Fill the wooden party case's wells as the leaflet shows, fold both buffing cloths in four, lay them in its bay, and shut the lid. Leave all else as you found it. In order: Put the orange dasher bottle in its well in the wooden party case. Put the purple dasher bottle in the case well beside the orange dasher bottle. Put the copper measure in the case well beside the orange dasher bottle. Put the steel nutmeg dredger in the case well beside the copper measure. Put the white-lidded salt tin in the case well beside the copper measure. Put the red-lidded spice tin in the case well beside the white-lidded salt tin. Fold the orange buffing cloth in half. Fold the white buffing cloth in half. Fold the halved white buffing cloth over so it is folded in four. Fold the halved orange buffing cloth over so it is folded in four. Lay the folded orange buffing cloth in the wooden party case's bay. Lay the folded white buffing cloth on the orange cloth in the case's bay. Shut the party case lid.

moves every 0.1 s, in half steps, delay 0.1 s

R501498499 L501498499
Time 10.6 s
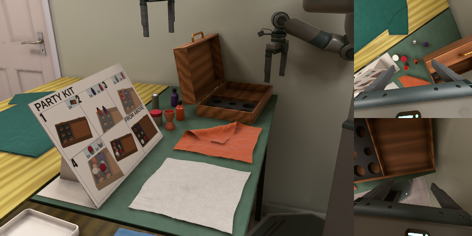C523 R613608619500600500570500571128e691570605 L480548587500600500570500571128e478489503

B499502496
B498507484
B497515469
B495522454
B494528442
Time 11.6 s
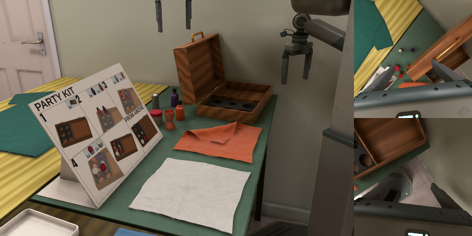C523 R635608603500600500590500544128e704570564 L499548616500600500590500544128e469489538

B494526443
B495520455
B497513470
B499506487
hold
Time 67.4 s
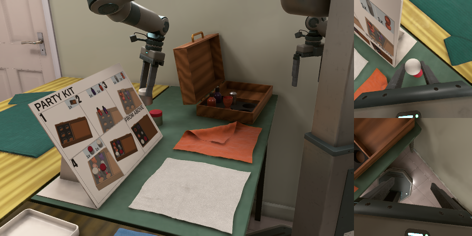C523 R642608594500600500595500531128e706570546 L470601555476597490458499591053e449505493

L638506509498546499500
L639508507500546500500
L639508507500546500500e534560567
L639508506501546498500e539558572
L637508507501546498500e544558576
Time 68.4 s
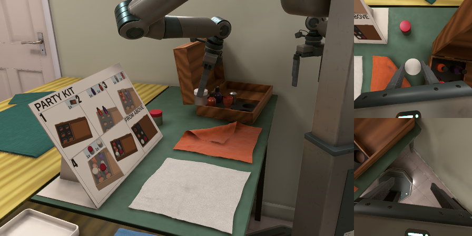C523 R642608595500600500595500531128e706570546 L525604559475597506524500597053e467528522

L601500510501548498500e557532567
L596498511500548500500e556528564
L598496513500546500500e561526568
L602494514500546500500e568524572
L599490518500546500500e566516571
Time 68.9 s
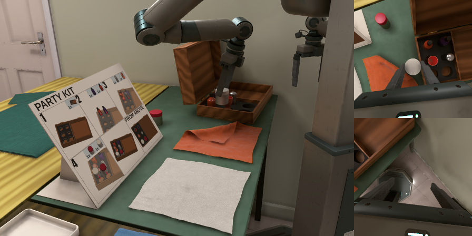C523 R642608595500600500595500531128e706570546 L546604562478597514555500583053e480535536

L591488522501546498500e561508566
L572482523501546498500e545494557
L555480525501546498500e528480553
L540480523500546500500
L529482522500546500500
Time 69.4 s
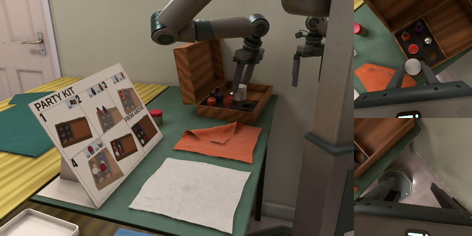C523 R643608595500600500595500531128e706570546 L562602567485597521580500560053e489534548

L524488519500546500500
L521496516500544500500
L519518513500532500500
L517540513500520500500e509502506
L512558509e511514497
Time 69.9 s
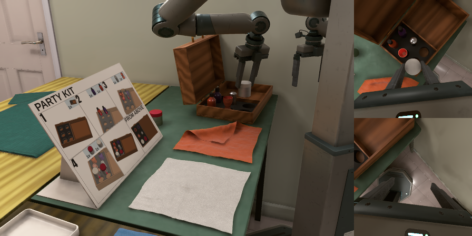C523 R642608595500600500595500531128e706570546 L567602571491597524594500534053e489531552

L507562504e509520490
L502546499e504516486
hold
L499506498
hold
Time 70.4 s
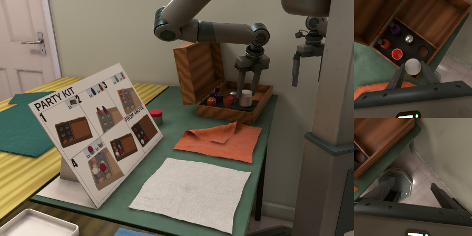C523 R642608595500600500595500531128e706570546 L568612572492597524595500532053e491533550

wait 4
L499498498
hold
hold
L499516498
L499532498
L499540496
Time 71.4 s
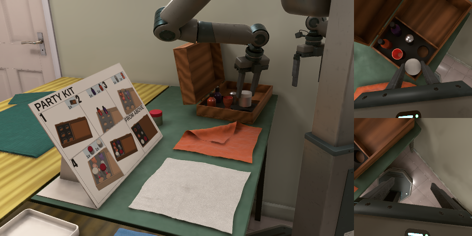C523 R643608595500600500595500531128e706570546 L568613572492597524595500532053e491534549

L499534498
L501526498
L501524498e502506499
L501522498
L501522498
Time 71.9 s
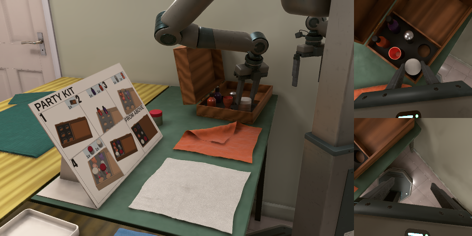C523 R643608595500600500595500531128e706570546 L568620572492597524595500532053e491537548

L501522498
L499522498
hold
L499508498
hold
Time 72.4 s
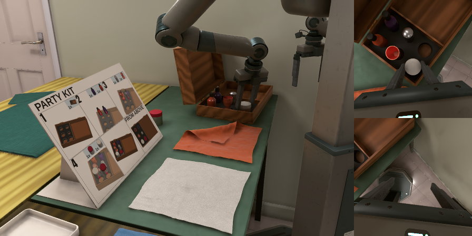C523 R643608595500600500595500531128e706570546 L568625572492597524595500532053e492539547

hold
hold
L501500498500500500510
L501500498500500500508
hold
L501498498
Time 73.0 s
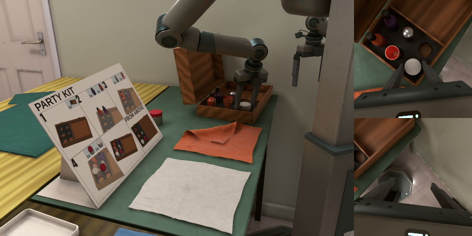C523 R643608595500600500595500531128e706570546 L568625572492597524595500532061e492539547

L501482498
L501454498e493480513
L490424497e481464518
L476404496e465448516
L446414492498500499504e441440497
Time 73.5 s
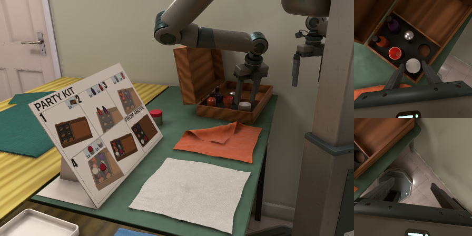C523 R643608595500600500595500531128e706570546 L567615572492597524595500532061e489534549

L412444489494500498500e414434467
L384480484492500498506e396432438
L370500482490500497500e393432420
L366506483490500497503e399432411
L366508483490500497500e408430410
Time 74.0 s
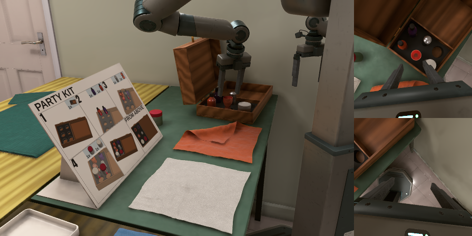C523 R642608595500600500595500531128e706570546 L545609569493598519595500531071e470521537

L368508484490500497504e418430410
L368506484490500497500e428430413
L368504484490498497504e437432415
L366502483490498497500e447434420
L368500484490500497500e454436424
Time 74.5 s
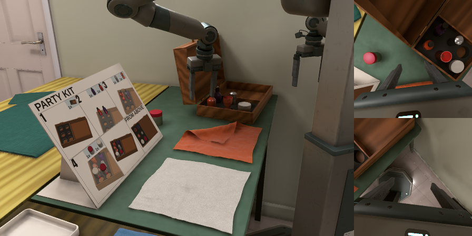C523 R642608595500600500595500531128e706570546 L514611566496599512595500532079e455506518

L367496486491500496500e463440428
L369488488490500497500
L369482488490500497500
L371484489488500497500
L373490489488500497500
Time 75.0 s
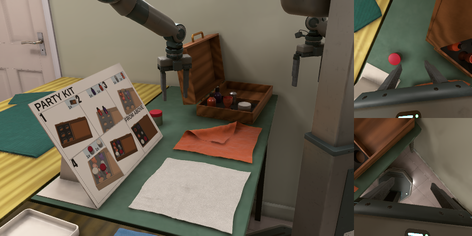C523 R642608595500600500595500531128e706570546 L489609564498600505595500532079e448494504

L392510492488500497500
L427534495
L462542496e504510516
L486530496
hold
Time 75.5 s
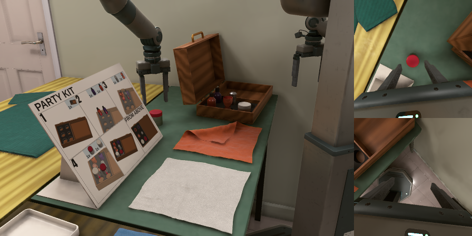C523 R642608595500600500595500531128e706570546 L473615563500600500595500531079e447493502

L502500499
hold
hold
hold
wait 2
L504498501
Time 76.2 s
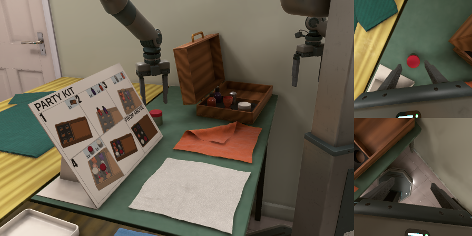C523 R642608595500600500595500531128e706570546 L473615563500600500595500532079e447493502

hold
hold
hold
L502516499
L502536499500500500496
L502550499
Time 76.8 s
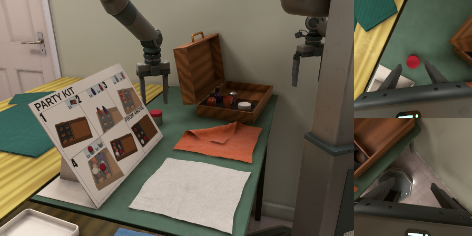C523 R642608594500600500595500531128e706570546 L473618563500600500595500532075e448495503

L502550501500500500491
L502546501
L502540501
L502526499
L502512499
